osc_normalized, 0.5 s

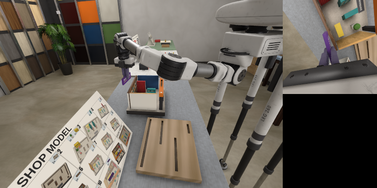R 737 -254 236, -1 -3 -100, -85 52 -1, 9. Base. Camera 778 530 549, -14 -86 -49, -98 19 -5

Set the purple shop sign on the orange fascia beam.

[-0.711, -0.041, 0.000, -0.023, 0.002, 0.166, 0.88, 0.000, 0.000, 0.000]
